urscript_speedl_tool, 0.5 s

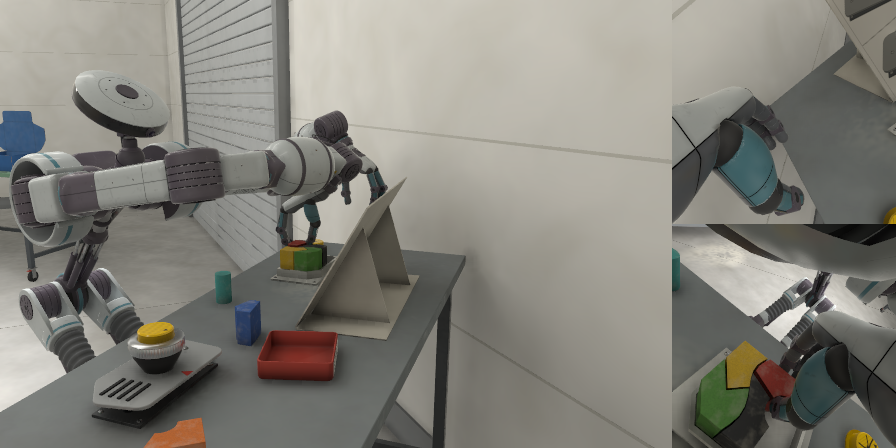R -104 399 1504, -1 100 -4, -99 -1 16, 27, tips 21 32 153, 30 82 154, 6 78 153. L 76 321 1727, 1 100 0, -87 0 49, 67, tips 21 -14 153, 30 -102 155, 6 -101 154. Base. Camera 474, 0 22 97, 100 0 0

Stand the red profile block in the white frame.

speedl(in_tool([0.001, 0.001, 0.009, 0.00, 0.00, 0.00]), a=5) # right
rq_move(228) # right
set_thumb([-0.002, -0.012, 0.004]) # right
set_index([-0.001, 0.009, 0.004]) # right
set_middle([0.000, 0.001, 0.002]) # right
speedl(in_tool([0.000, 0.000, 0.000, 0.00, 0.00, 0.00]), a=5) # left
rq_move(111) # left
set_thumb([0.000, 0.000, 0.000]) # left
set_index([0.000, 0.000, 0.000]) # left
set_middle([0.000, 0.000, 0.000]) # left
set_base([0.000, 0.000, 0.000])
